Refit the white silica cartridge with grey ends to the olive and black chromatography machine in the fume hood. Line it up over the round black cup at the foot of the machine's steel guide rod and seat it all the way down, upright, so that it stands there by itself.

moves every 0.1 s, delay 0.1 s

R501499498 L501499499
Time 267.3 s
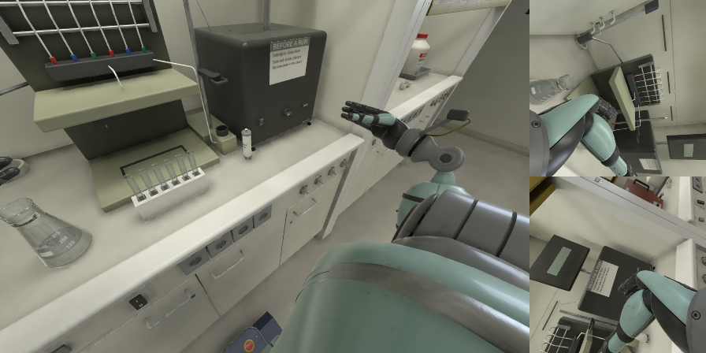C543 R556554369406483531528520594096t515488623i521606624m504606625r487607622e582619276 L418537296562483577567460437096t515512623i521394624m504394625r487393622e404606200

R497501502500501499500t500503501i500497501m500496500r500496500
R490504507499502497500t500507501i500493501m500493500r500493500
R480508514497504494500t500510501i500490501m500490500r500490500
R471512519496506490500t500506500i500495500m500495500r500495500
R467513521495507487500t500504500i500496500m500495500r500495500
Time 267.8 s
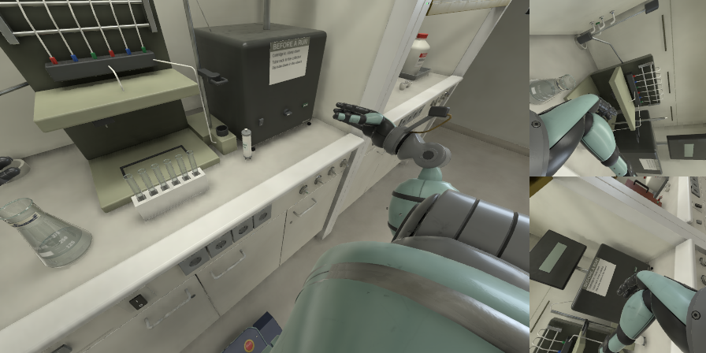C543 R547558375407493537535521592084t515497624i521596625m504597625r488597622e580619279 L418537296562483577567460437096t515512623i521394624m504394625r487393622e404605200

R466513521495508486500t500505501m500498500
R466512519494509485500t500512501i500493501m500496500
R469512517494510485500t500501500i500501500m500499500
R470511515494510485500t500497499i500501499
R470512514494509485500i500502499
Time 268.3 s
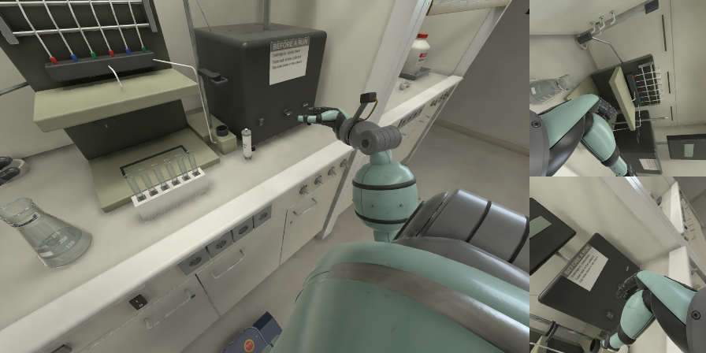C543 R528566387418524552556517581078t515501624i521594625m504594625r488595622e575617293 L418537296562483577567460437096t515512623i521394624m504394625r487393622e404605200

R469514512494509484500
R468516509494509484500t500499500
R468519506495509485500
R467523506494510485500 L501499498
R468527506494509486500
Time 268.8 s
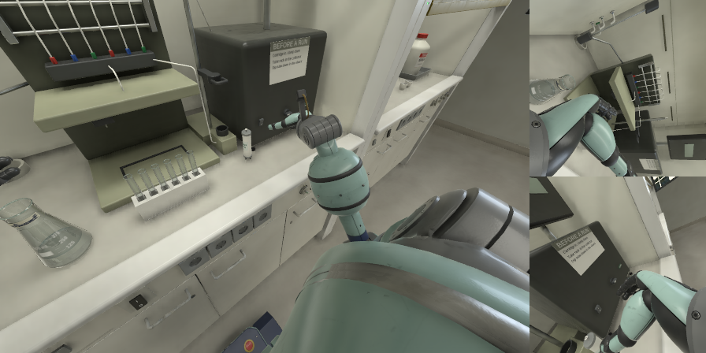C543 R513577392436548560571508570080t515499624i521594625m504594625r488595622e564615306 L418537296562483577566460437096t515512623i521394624m504394625r487393622e404606200

R469529506495508487500
R473528505496506489500
R478523504498504493500
R485518503499502497500
R491513502
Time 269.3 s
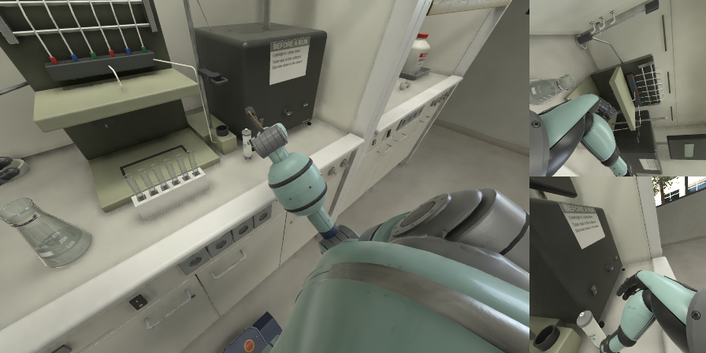C543 R500591395451561562579500562080t515499624i521594625m504594625r488595622e553615307 L418537296562483577566460437096t515512623i521394624m504394625r487393622e405605199

R496507501
hold
hold
hold
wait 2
R502498498
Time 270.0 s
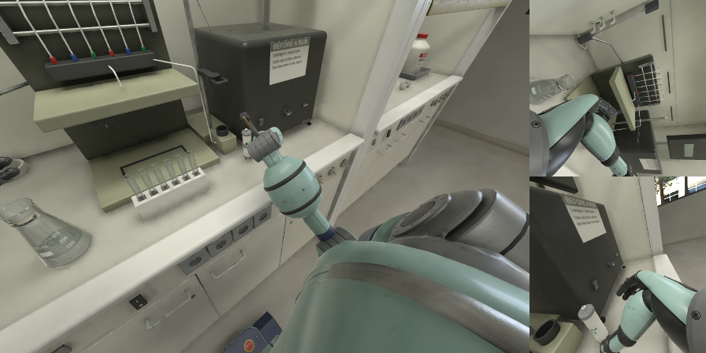C543 R498593396451561562579500562080t515499624i521594625m504594625r488595622e552615307 L418537296562483576566460437096t515512623i521394624m504394625r487393622e404606199

hold
hold
R501500500t500501500i500498500
R498504504t500504500i500495500m500496500r500496500
R495508510t500508500i500492500m500493500r500493500e493495509
R490512516t500510500i500490500m500490500r500490500
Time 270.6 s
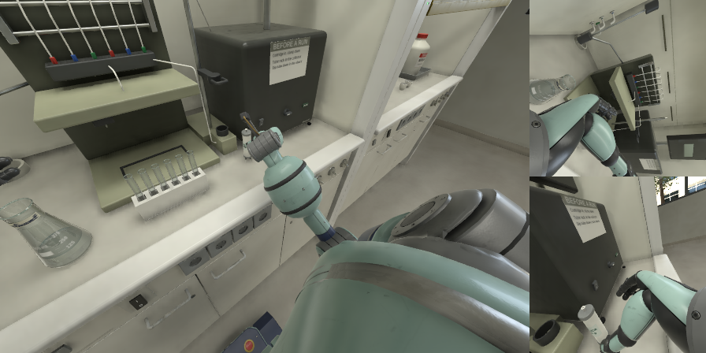C543 R498594397451561562579500562075t515502624i521590625m504592625r488593622e552615308 L418537296562483576566460437096t515512623i521394624m504394625r487393622e404606200

R488516520t500510500i500494500m500490500r500490500
R487517520500500500500t500504500i500494500m500495500r500495500
R487516517t500504500i500497500m500496500r500496500
R489513515t500506500i500495500m500499500
R492511512t499500500i500499500m500499500r500499500
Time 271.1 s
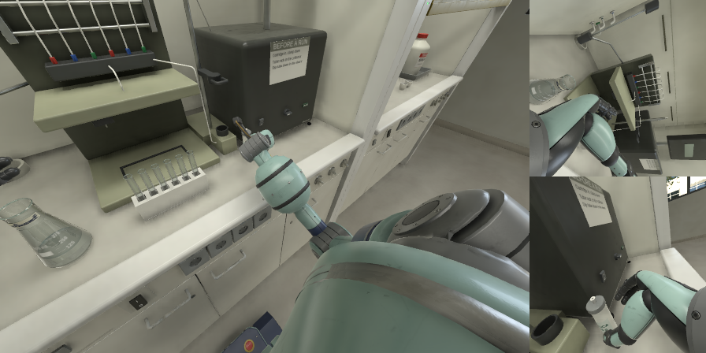C543 R490602408451562562579500562054t515512624i521581625m504582625r488582622e547614310 L418537296562483577566460437096t515512623i521394624m504394625r487393622e404606199

R495508507t500501500i500499500m500499500
R497505504t500499500i500501500
R499502502
R500500500
hold
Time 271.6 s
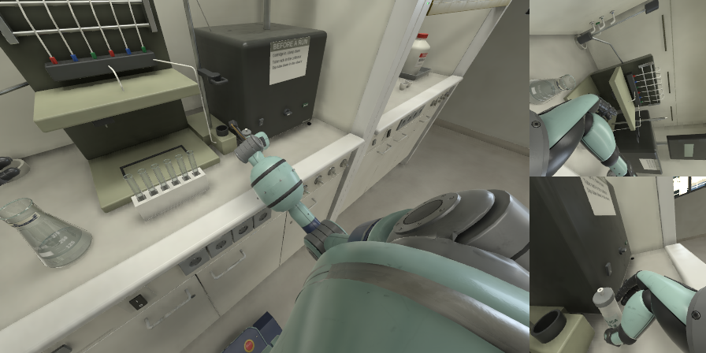C543 R488606411451561562579500562052t515514624i521580625m504580625r488581622e545613311 L418537296562483576566460437096t515512623i521394624m504394625r487393622e404606199

hold
R501499500t500502500i500499500m500498500r500498500
R500500500t500505500i500495500m500495500r500495500
R499500500t500508500i500492500m500492500r500491500
Rt500510500i500489500m500490500r500490500
Rt500511500i500489500m500489500r500489500
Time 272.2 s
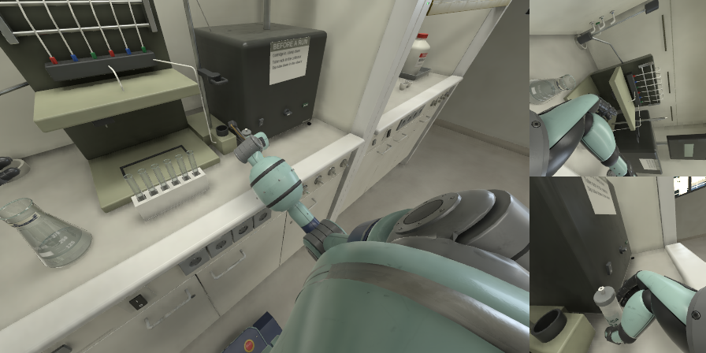C543 R487606412451562562579500562040t515519624i521574625m504574625r488575622e544613311 L418537296562483576566460437096t515512623i521394624m504394625r487393622e404606199

Rt500501500i500499500m500499500r500495500
Rt501506498i500497499m500500499r500496500
Rt501513496i500494498m500499498
Rt501516496i500491498m500496499
Rt501514497m500496499
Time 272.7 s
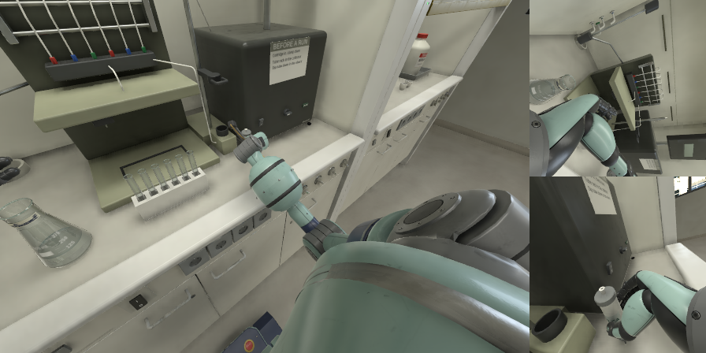C543 R487606412451562562579500562029t515525624i521570625m504570625r488566622e544613311 L418537296562483576566460437096t515512623i521394624m504394625r487393622e404606199

Rt502514497i499489498m500494499r500498500
R501497499
R501492498t502514497e495493509
R500485498e493492512
R498476497500499500500
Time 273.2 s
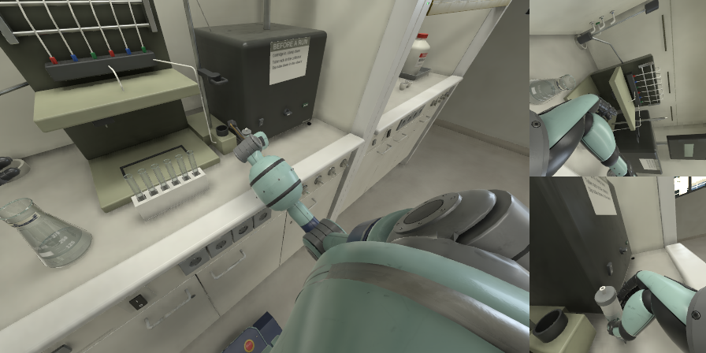C543 R487604412451562562579500562029t515525624i521569626m504568625r488564622e544612312 L418537296562483576566460437096t515512623i521394624m504394625r487393622e405606199

R496470496
R495465495
R492463495
R490466497500499500500
R488472499e481482517
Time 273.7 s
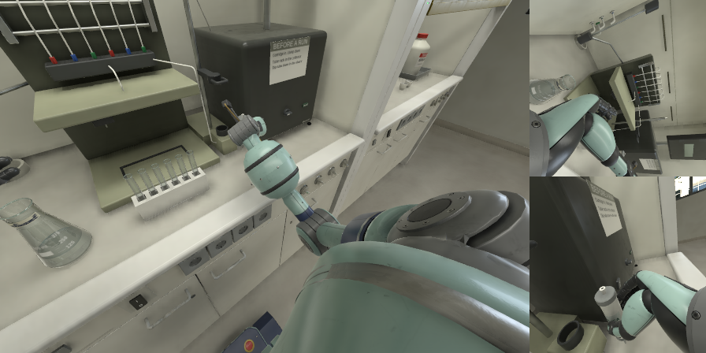C543 R484587410451562561578500563029t515525624i521569626m504568625r488564622e537607318 L418537296562483576566460437096t515512623i521394624m504394625r487393622e404605200

R486479502
R485483506
R484489509500499500500
R486493510
R490497507
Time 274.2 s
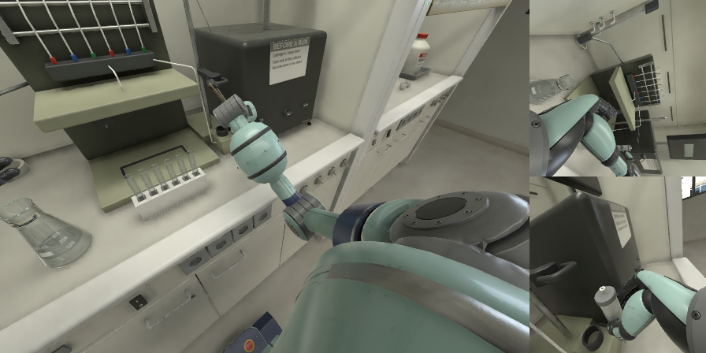C543 R475579413450562561577500564029t515525624i521569626m504568625r488564622e529600324 L418537296562483577566460437096t515512623i521394624m504394625r487393622e405606199

R495498504
R498498502
hold
hold
R501500499
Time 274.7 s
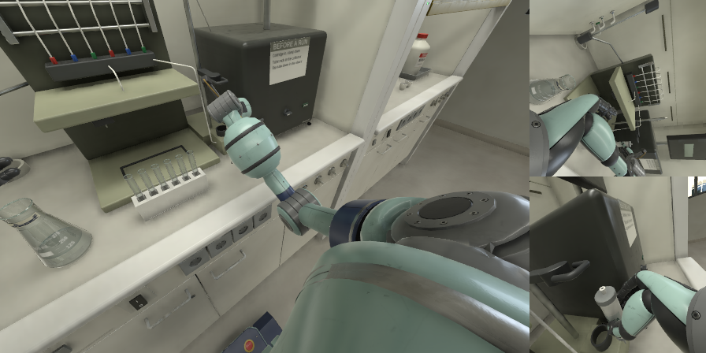C543 R473578416450562561577500564029t515525624i521569626m504568625r488564622e528599325 L418537296562483576566460437096t515512623i521394624m504394625r487393622e405606199

hold
R501499499
R500499499
R497499503
R493499509
R488499514499500500500
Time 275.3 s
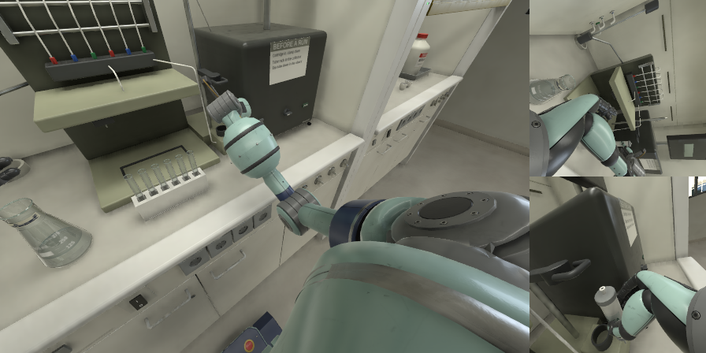C543 R471579417450562561577500564029t515525624i521569626m504568625r488564622e526598325 L418537296562483576566460437096t515512623i521394624m504394625r487393622e404606199

R484500517
R484499517
R487499515
R491499511500500500500
R493500508
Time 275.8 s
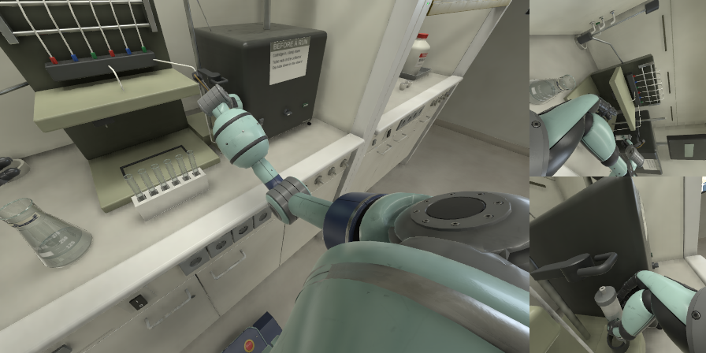C543 R463579427450563560577500564029t515525624i521569626m504568625r488564622e519590329 L418537296562483577566460437096t515512623i521394624m504394625r487393622e405606199

R496501505
R498502502
R500502500
R501502499
Re497492505
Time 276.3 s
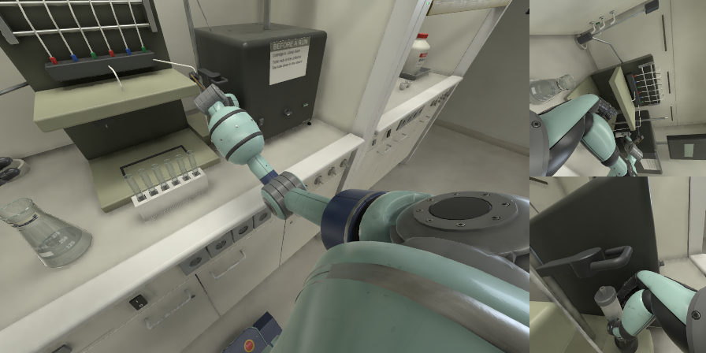C543 R461581429450563560577500564029t515525624i521569626m504568625r488564622e518589329 L418537296562483576566460437096t515512623i521394624m504394625r487393622e405606199

R502500498
hold
R501500498
hold
hold
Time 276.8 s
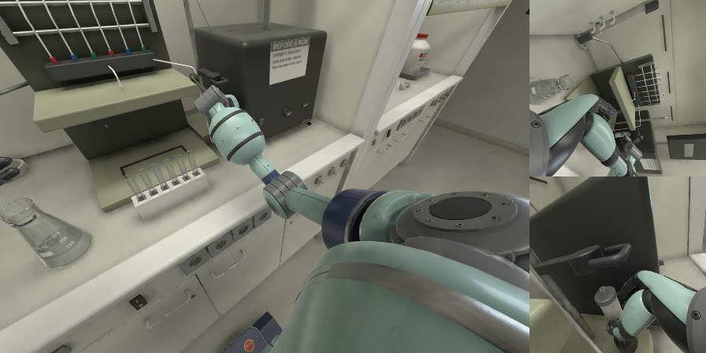C543 R461581429450563560577500564029t515525624i521569626m504568625r488564622e519589329 L418537296562483576566460437096t515512623i521394624m504394625r487393622e404606199

Ri500489497
hold
hold
R501500499
R501501499
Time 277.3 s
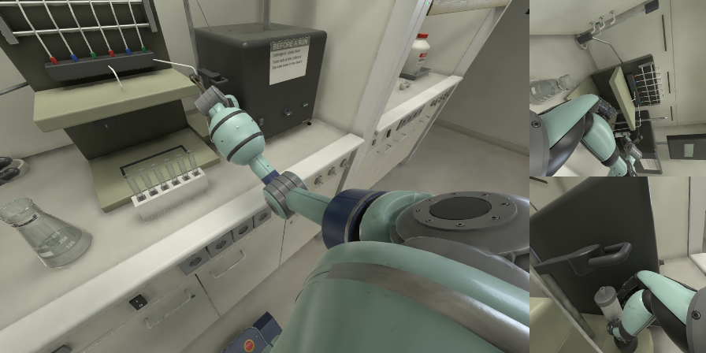C543 R461582429450563560577500564029t515525624i521569625m504568625r488564622e519589329 L418537296562483576566460437096t515512623i521394624m504394625r487393622e405606199

R502504498
R502507498
R502510499
R501511499
R501510498
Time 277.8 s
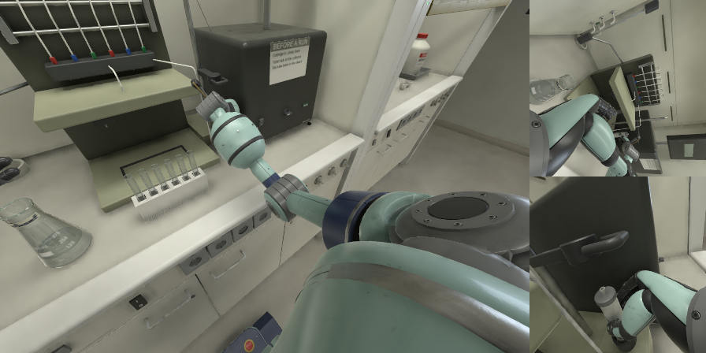C543 R461587429450563560577500564029t515525624i521569625m504568625r488564622e520591328 L418537296562483576566460437096t515512623i521394624m504394625r487393622e405606199

R501508498
R501505498
R502502498
hold
hold
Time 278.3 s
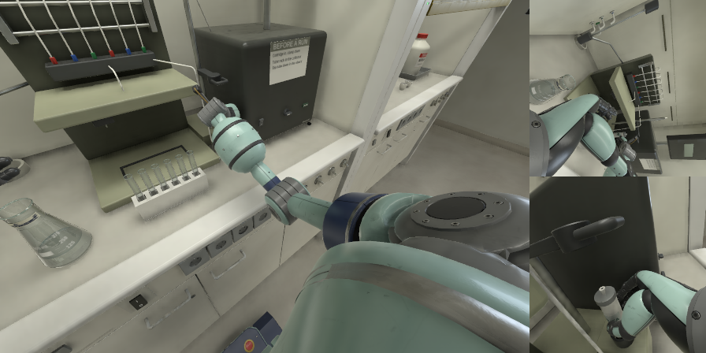C543 R461589429450563560577500564028t516525624i521569625m504568625r488564622e520592328 L418537296562483576566460437096t515512623i521394624m504394625r487393622e404606200

hold
Rt500508499i499494499m500498500
Rt499500500i500499500m500500501
Rt500499500i500501500m500501500r500501500
hold
Rt500499500i500501500m500501500r500502500
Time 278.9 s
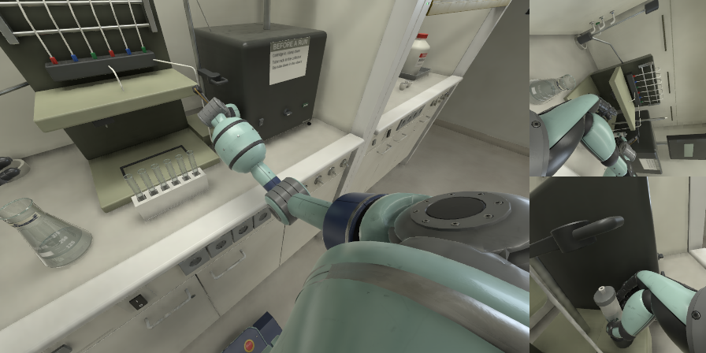C543 R461589429450563560577500564032t516523624i522571626m504569625r488565622e520593328 L418537296562483576566460437096t515512623i521394624m504394625r487393622e404606199

Ri500501500m500502500r500502500
Rt500495500i500505500m500505500r500506500
Rt500492500i500508500m500508500r500511500
Rt500491500i500508500m500509500r500514500
hold
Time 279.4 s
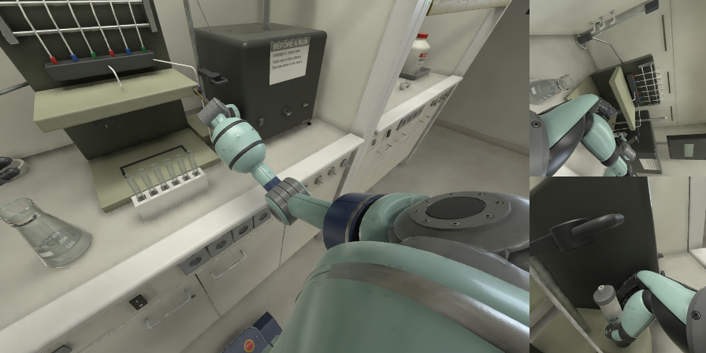C543 R461589429450563560577500564047t515516625i522578626m504577625r488576622e520593327 L418537296562483576566460437096t515512623i521394624m504394625r487393622e404606199

hold
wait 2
Ri499500500
R503498496
R507497491
R512494485
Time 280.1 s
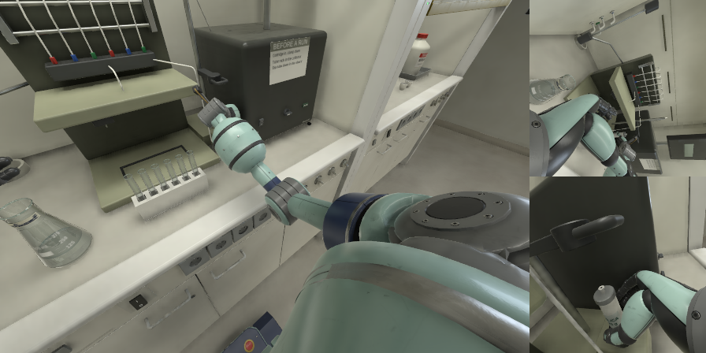C543 R462589427450563560577500564052t515513624i521580626m504580625r488581622e521594327 L418537296562483576566460437096t515512623i521394624m504394625r487393622e405606199

R517490480
R521486475
R524483471e512508497
R524481471
R523480472
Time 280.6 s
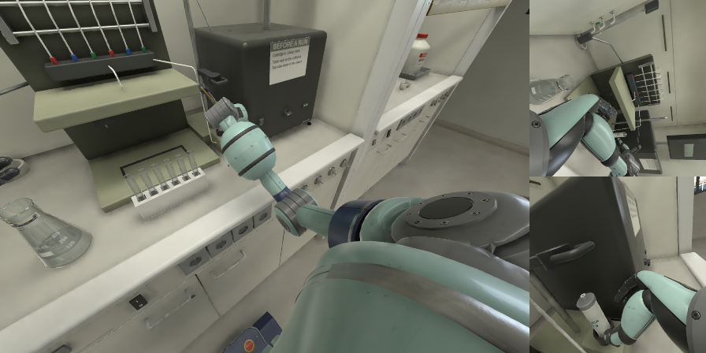C543 R472583416450563560577500564052t515513624i521580626m504580625r488581622e529601323 L418537296562483576566460437096t515512623i521394624m504394625r487393622e405606199

R519482477
R516484481
R512488486
R509492490
R505495493
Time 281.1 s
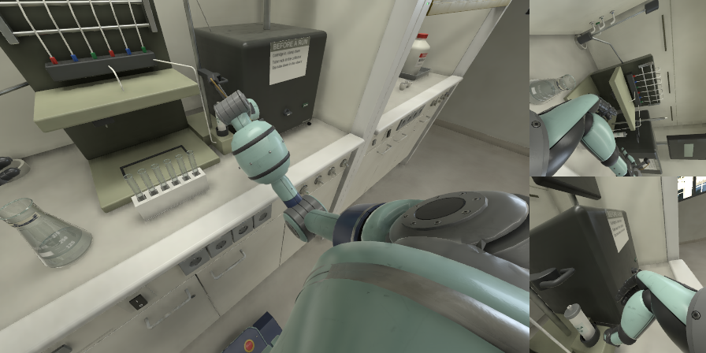C543 R480575406450563560577500564052t515513624i521580626m504580625r488581622e532603322 L418537296562483576566460437096t515512623i521394624m504394625r487393622e404606199

R503497496
R501498498
hold
hold
hold
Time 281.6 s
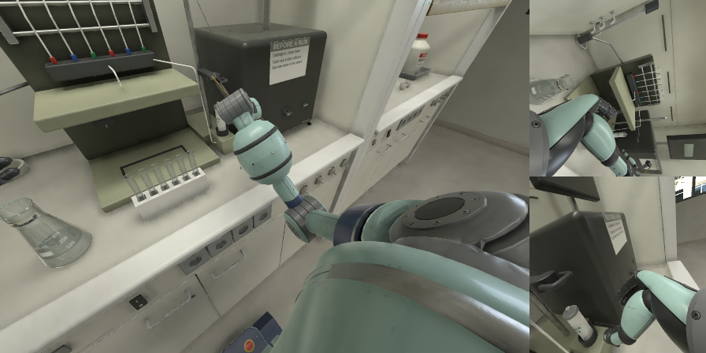C543 R481574405450563560577500564052t515513624i521580626m504580625r488581622e532603322 L418537296562483576566460437096t515512623i521394624m504394625r487393622e405606199

hold
hold
hold
hold
hold
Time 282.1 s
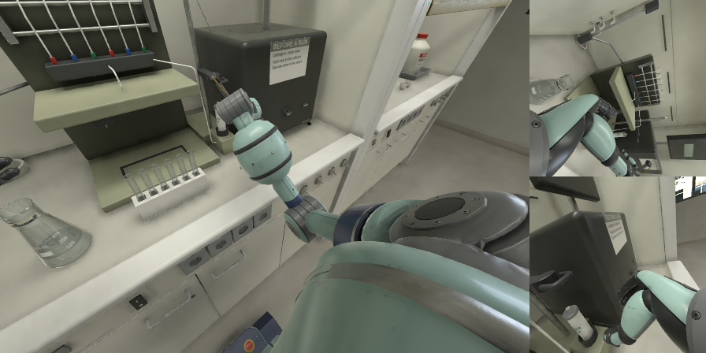C543 R481574405450563560577500564052t515513624i521580626m504580625r488581622e532603322 L418537296562483576566460437096t515512623i521394624m504394625r487393622e405606199

R501499499
done
